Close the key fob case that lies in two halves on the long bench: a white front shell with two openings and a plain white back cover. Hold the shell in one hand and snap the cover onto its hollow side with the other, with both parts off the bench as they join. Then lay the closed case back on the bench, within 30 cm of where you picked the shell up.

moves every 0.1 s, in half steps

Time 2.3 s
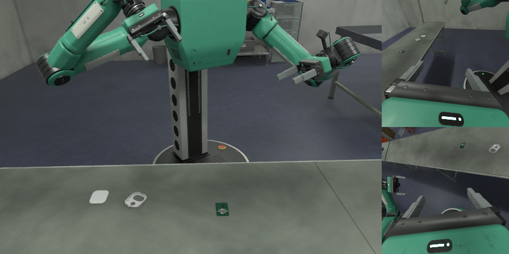C527 R477544464556574463420538454110e377564494 L574575479409536481487519597110e639599571

R500498502500500500460 L500498502500500500460
R505500495498502498460 L498500498500498500460
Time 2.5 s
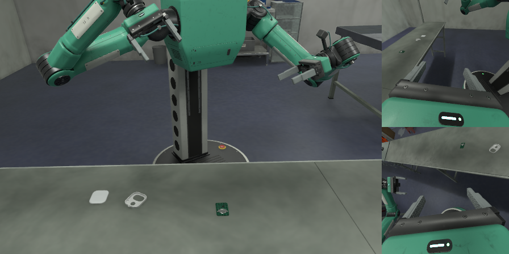C527 R477544464557573462420538454097e377564494 L574575479409536481487519597087e639599571

R512504484494504497460 L493500493500498500469
R522508465489506493500 L486502484502494500500
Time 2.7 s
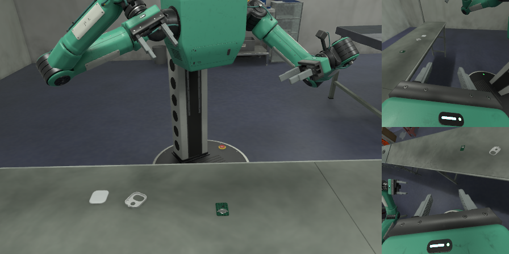C527 R479545461557571459420538454068e377564494 L573575478409536480486519597066e638599570

R532514446483510490500 L479504474504492498500
R540518429478514486500 L474506465504490498500
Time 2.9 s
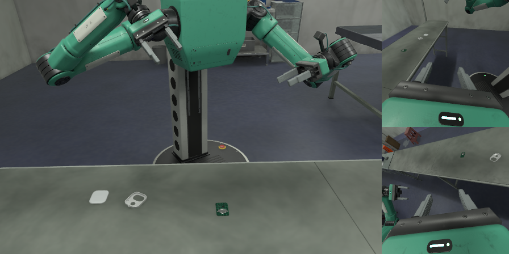C527 R483547455558566453419538455068e376564495 L571576475410537477483518597066e638599568

R547520416474516483500 L469506459504486498500
R550522410472516481500 L467506456504486500500
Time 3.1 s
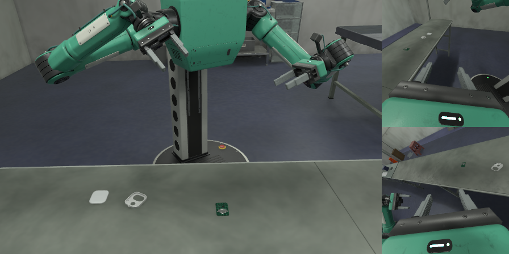C527 R488549445559558443419539456068e376563494 L567577470412538473478516596066e636599565

R550524410470516481500 L465506456506486499500
R546528412470514481500e508478479 L467508456506486497500
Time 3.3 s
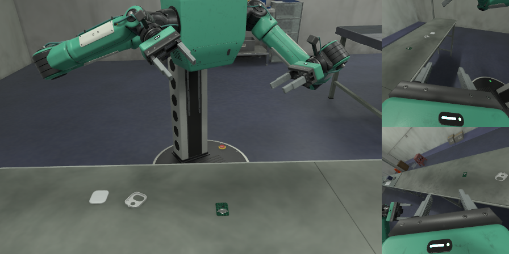C527 R493552435559547434419540457068e376558493 L563578465413539470474514595066e634599562

R540536415470508483500e526542479 L467506458504486498500
R531548422470500485500e532588494 L467506456504484498500
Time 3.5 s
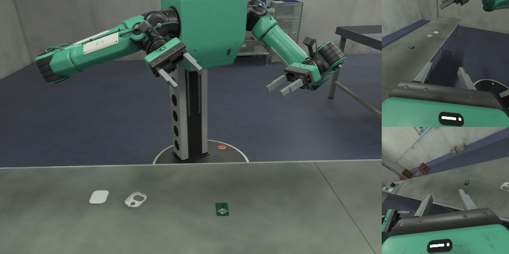C527 R497557426560537429421540454068e378561491 L559578460415541466469513594066e632599559

R518562429469492490500 L467508456506484497500
R499572444471484495500 L467506456506486497500
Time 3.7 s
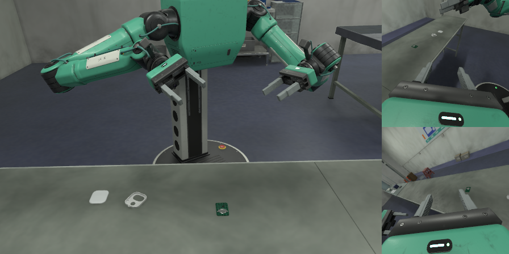C527 R498564418564527428424536447068e380570492 L556580455418543463464511593066e629598555

R485576457474478501500 L467506458504486498500
R474572465477474507500 L467506458504486500500
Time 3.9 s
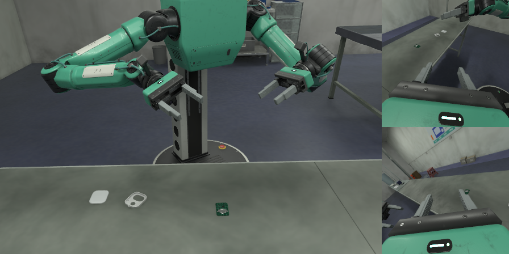C527 R496572414570522432429530437068e378571496 L552580450420544459459510591066e627597551

R466562464477474511500 L469508457506486499500
R457544457476476515500 L469506455506486497500
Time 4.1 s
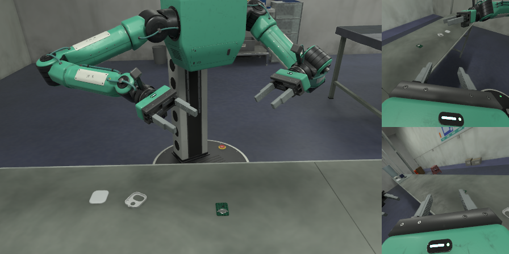C527 R492579410575519437434521428068e375565497 L549581445422545457455508589066e624597548

R452530453476480519500 L467506458504486498500
R452516455480484518500 L471506461504486498500
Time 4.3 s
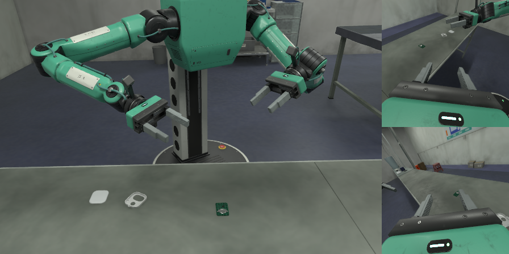C527 R487582404578520441438510422068e374556496 L545582440425547453451507587066e621596544

R457504459482486518500 L474506467504488498500
R457498463484490518500 L476504471504490500500
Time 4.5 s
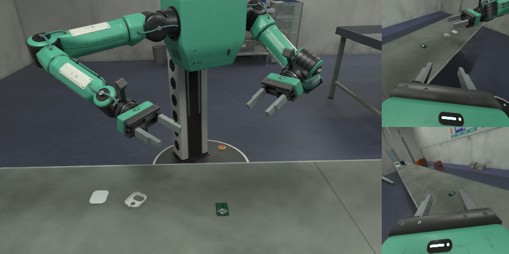C527 R484582400579521443441504419068e374547493 L543583437427548452448506585066e619595541

R451496461484490518500 L476504471504490500500
R447500460484488522500 L474504467504488498500
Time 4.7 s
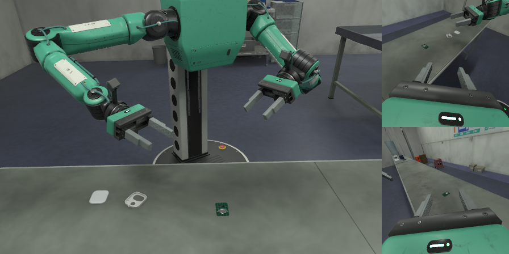C527 R478582394580523445445492417068e374543492 L539584433429549449444504583066e616595539

R441504459489488525500 L472506463504488498500
R431512458497490529500 L471506459504488498500
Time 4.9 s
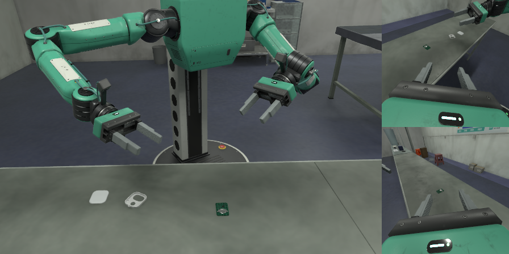C527 R471583390580529447450485415068e374542492 L536585429432551447441504580066e613593536

R424518467505492530500 L469506457504486498500
R431524482519498526500 L469506457504486498500
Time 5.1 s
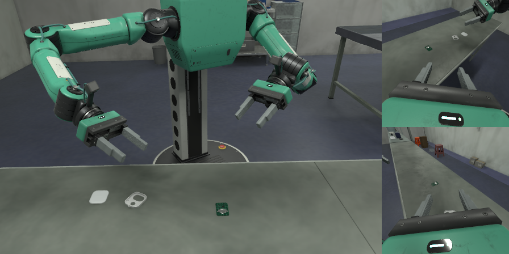C527 R463585386578539451454483413068e374541492 L532586424435552445437503577066e609592532

R443524499527502523500 L467506460504486500500e464480468
R450526506531504521500 L469506459506486499500
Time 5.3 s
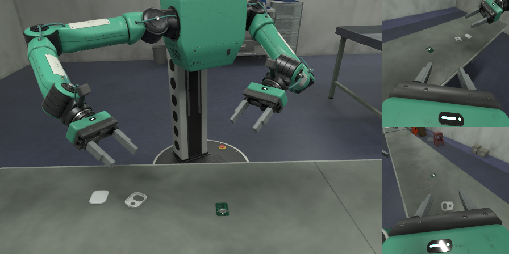C527 R457588386574550455454489412068e374540492 L529587419438553443433502574066e605590529

R461530507530506517500 L469506459506486497500
R476542501526506513500 L471504463504486498500
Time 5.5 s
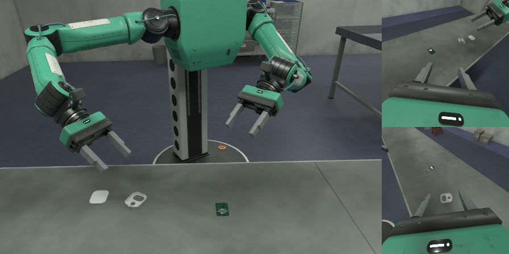C527 R453592386570559459452496412068e374540491 L526587414441555441429501571066e601588526

R493548495519504510500 L476504469502488498500
R511544493 L483504476502492498500
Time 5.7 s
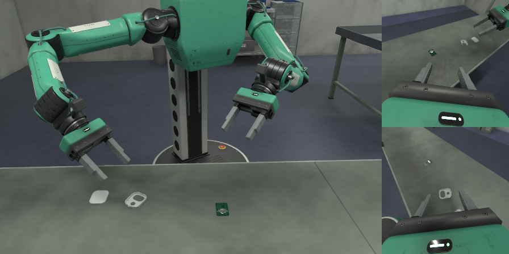C527 R453597385567563462451500413068e376544489 L523588411444556439427501568066e597586523

R519534492502500502500 L486502484502494500500
R517524494 L491500489502496500500
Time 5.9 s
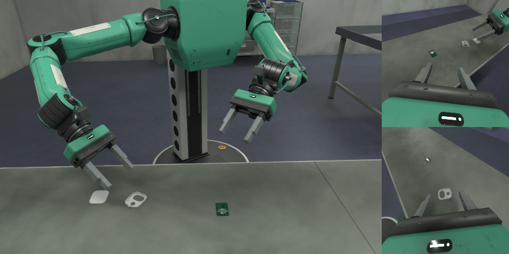C527 R455601384567564463451500413068e377547488 L522589409445557439425500566066e594585522

R512514497 L493498495
R506506499 L498498498500498500500
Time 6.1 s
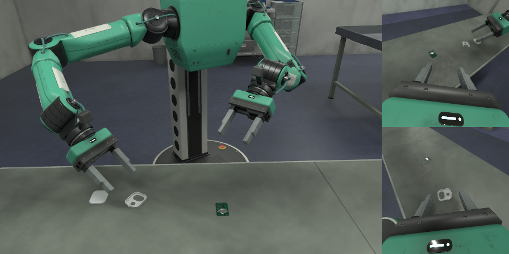C527 R456603383567564463451500413068e378549487 L521589408446557439425500566066e593585521

R504502502 L498498500
hold
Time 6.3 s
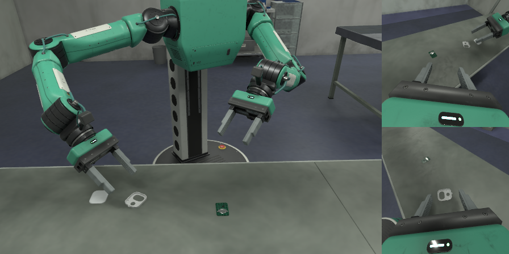C527 R456603383567564462451500413068e379550486 L521589408446557438425500566066e593585521

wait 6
R500494504 L503496506
R501494506
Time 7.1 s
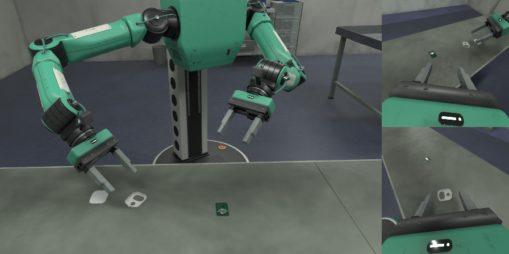C527 R456603383567564462451500413068e378550487 L521589408446557438425500566066e593585521

hold
hold
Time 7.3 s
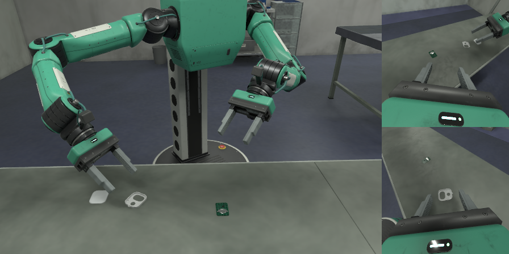C527 R456603384567564462451500413068e378549487 L521589408446557438425500566066e593585521

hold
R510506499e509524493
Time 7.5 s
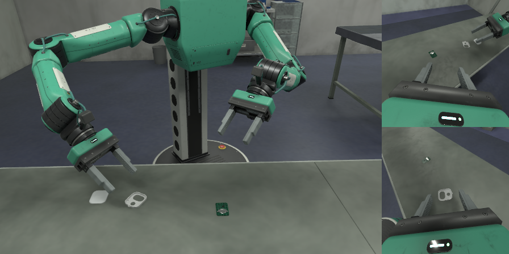C527 R456603384567564462451500413068e378549487 L521589408446557438425500566066e593585521

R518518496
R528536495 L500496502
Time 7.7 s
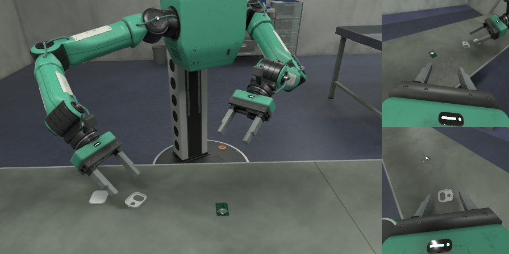C527 R458605383567564463451500413068e379552486 L521589408446557438425500566066e593585521

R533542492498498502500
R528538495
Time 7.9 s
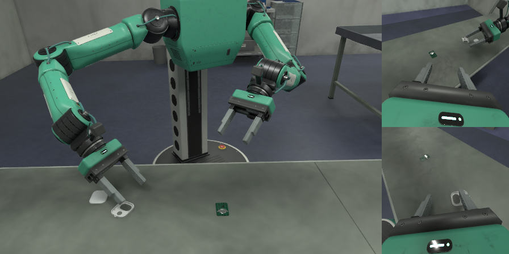C527 R462611382567564463452499412068e382557484 L521588408446557438425500566066e593585521

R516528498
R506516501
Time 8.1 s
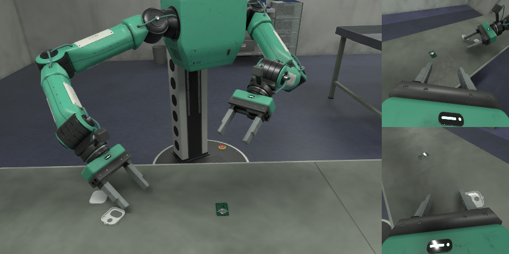C527 R463614382567564463452499412068e383559483 L521588408446557438425500566066e593585521

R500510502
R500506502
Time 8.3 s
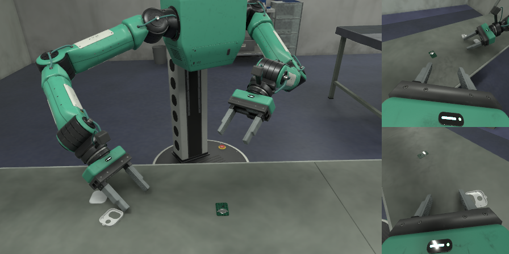C527 R463615381567564463452499412068e384560483 L521588408446557438425500566066e593585521

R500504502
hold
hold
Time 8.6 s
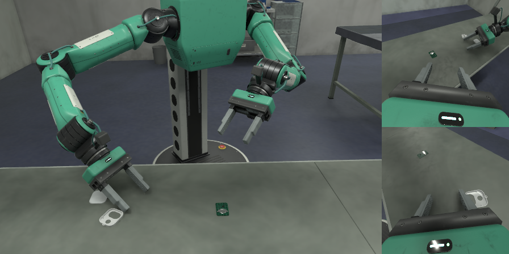C527 R463615381567564463452499412068e384560483 L521588408446557438425500566066e593585521

hold
R500484502
R500468502
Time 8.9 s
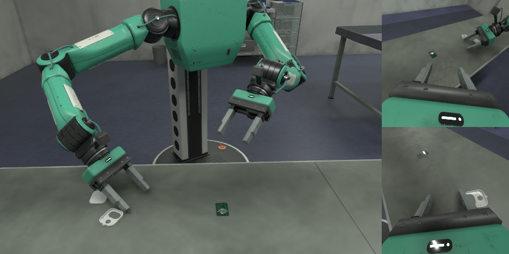C527 R463615382567564463452499412068e384560483 L521588408446557438425500566066e593585521

R500464502
R500476504
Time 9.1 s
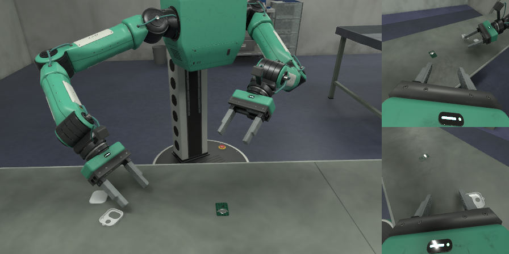C527 R463611381567564463452499412068e383558483 L521588408446557438425500566066e593585521

R500488504
R500494502
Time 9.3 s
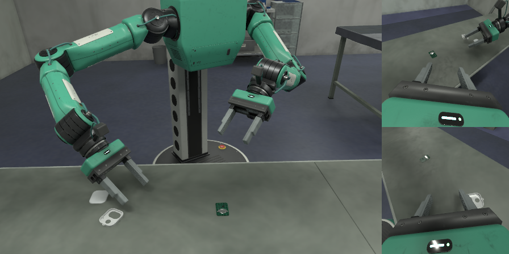C527 R463610382567564463452499412068e383558483 L521588408446557438425500566066e593585521

hold
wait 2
R494496499
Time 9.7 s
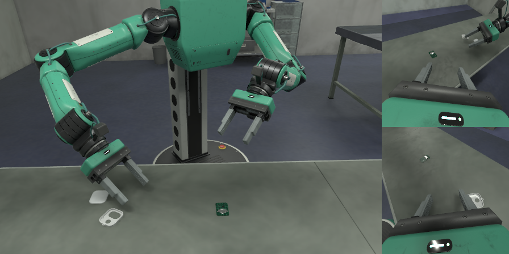C527 R463610382567564463452499412068e383558483 L521588408446557438425500566066e593585521

R485496494
R474496485500500498500
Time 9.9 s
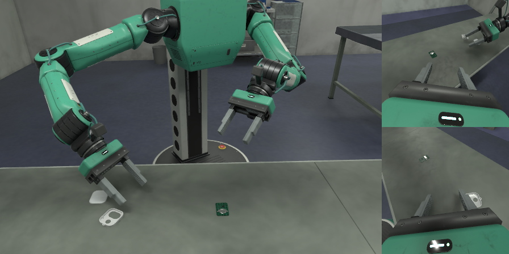C527 R462609381567564463452499412068e383558483 L521588408446557438425500566066e593585521

R465496480
R457496475500498498500
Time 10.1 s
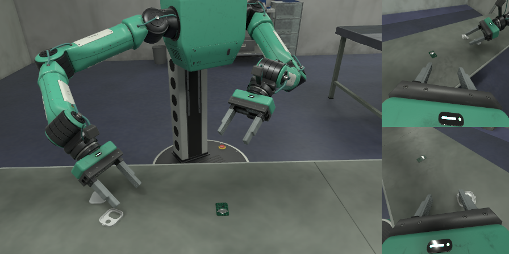C527 R458609378568564463452499412068e383558483 L521588408446557438425500566066e593585521

R453494473
R455494475
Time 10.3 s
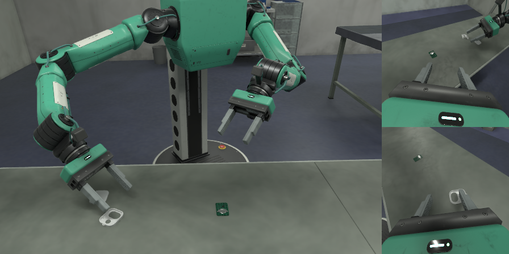C527 R453609375568563463453500412068e384559482 L521588408446557438425500566066e593585521

R461496478
R468494482500498500500
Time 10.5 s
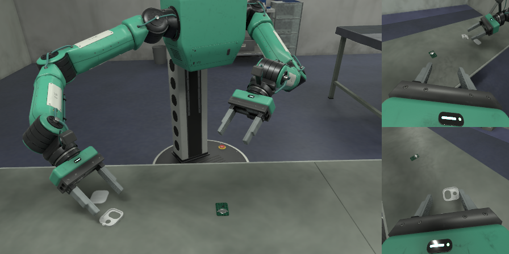C527 R449609373568563463453500412068e385560482 L521588408446557438425500566066e593585521

R474496487
R483498492
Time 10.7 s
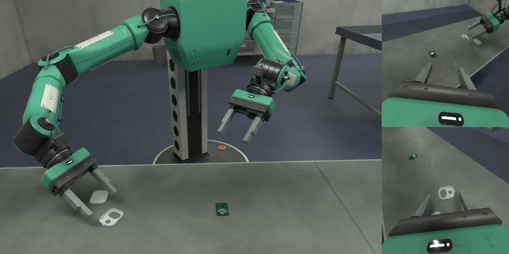C527 R445609371569563464454500411068e386561481 L521588408446557438425500566066e593585521

R489496495
R494494497
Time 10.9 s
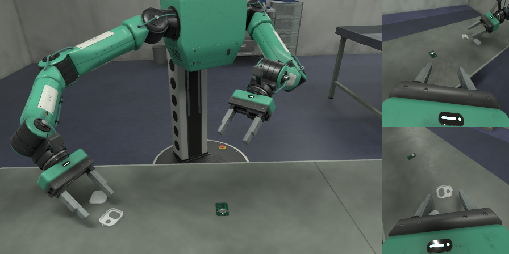C527 R444609370569563464454500411068e386562480 L521588408446557438425500566066e593585521

R496496498
hold
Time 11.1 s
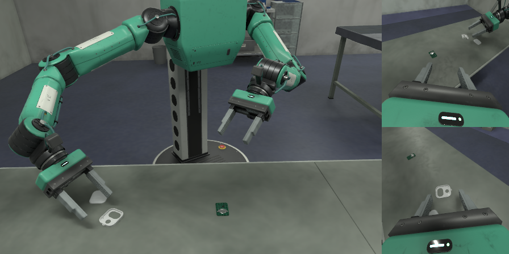C527 R444609369569563464454500411068e387562480 L521588408446557438425500566066e593585521

hold
hold
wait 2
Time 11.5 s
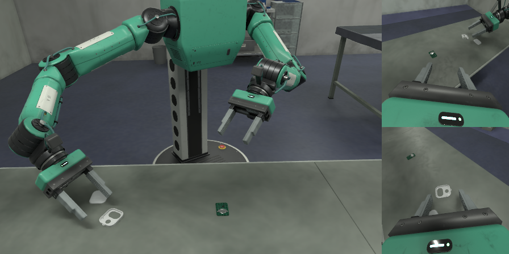C527 R444609369569563464454500411068e387562480 L521588408446557438425500566066e593585521

R510500501
R520506498
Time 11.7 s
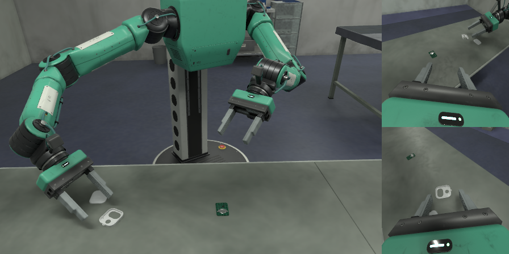C527 R445609369569563464454500411068e387562480 L521588408446557438425500566066e593585521

R534512494498498500500
R539518493
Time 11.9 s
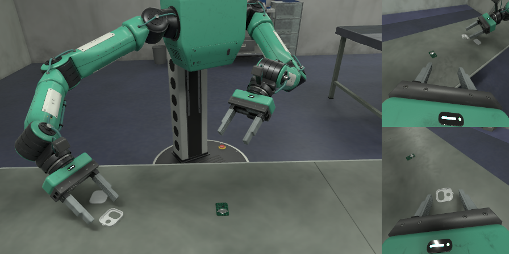C527 R449611368569563465455499411068e389564479 L521588408446557438425500566066e593585521

R532518494
R516516498
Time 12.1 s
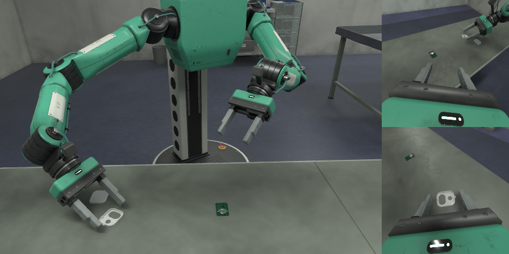C527 R451613367569563464455499411068e391566477 L521588408446557438425500566066e593585521

R504510502
R500506504
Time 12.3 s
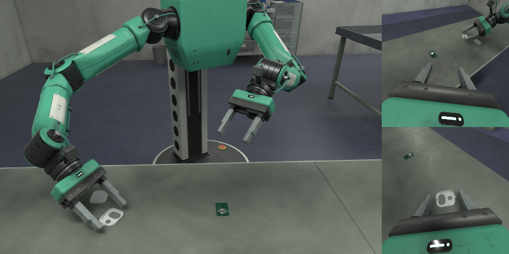C527 R452615367569563464455499411068e391567477 L521588408446557438425500566066e593585521

R500504504
R500504502
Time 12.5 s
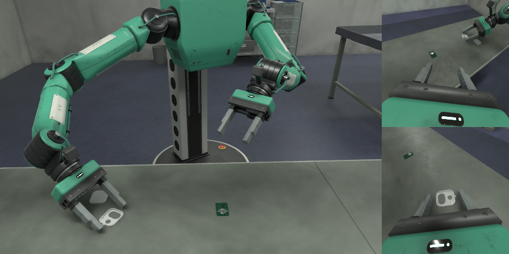C527 R451615367569563464455499411068e392567477 L521588408446557438425500566066e593585521

R502502502
hold
hold
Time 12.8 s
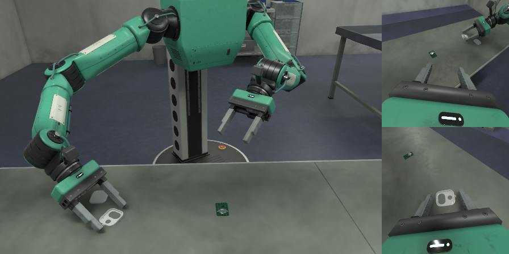C527 R451615367569563464455499411068e392567477 L521588408446557438425500566066e593585521

R502502502500500500473
hold
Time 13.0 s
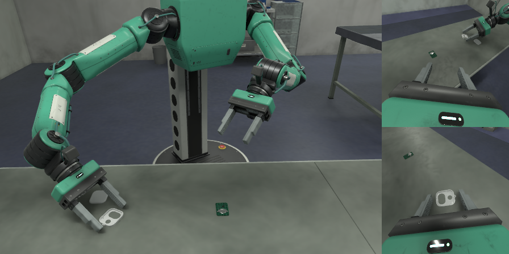C527 R451615367569563464455499411063e392567477 L521588408446557438425500566066e593585521

hold
hold
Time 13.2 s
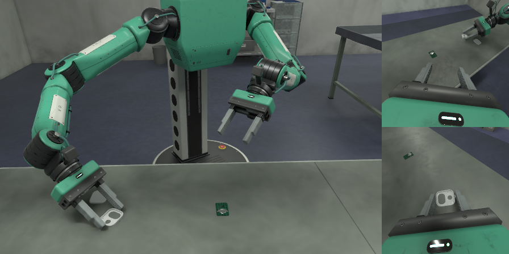C527 R451615367569562464455499411051e392567477 L521588408446557438425500566066e593585521

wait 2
R502488504
R504474504
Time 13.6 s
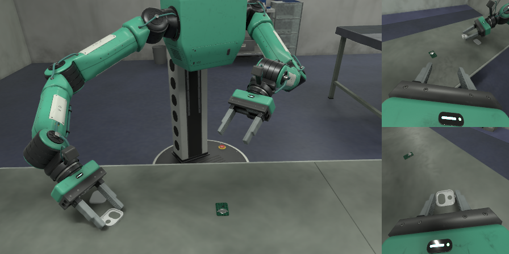C527 R452615367569563464455499411050e392567477 L521588408446557438425500566066e593585521

R517452510504502498500
R535442520507504495500
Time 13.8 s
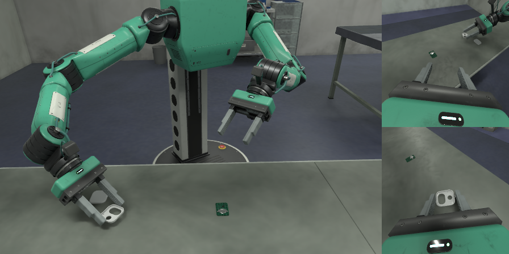C527 R453611368569563465454501411050e391565477 L521588408446557438425500566066e593585521

R562452533515506490500
R586468544520508486500
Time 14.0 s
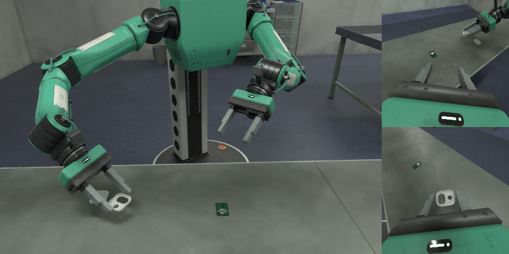C527 R459605371571562466452507412050e390563477 L521588408446557438425500566066e593585521

R596480549524510483500 L498504500
R598480549524512483500 L494510497
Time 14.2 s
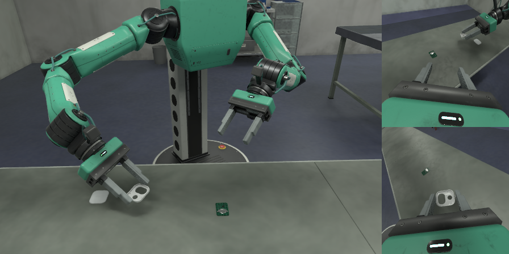C527 R469603376573561469450517415050e389563477 L521589408446557438425500566066e593585521

R598482549524512483500 L489518489
R598482549522512483500 L486524484
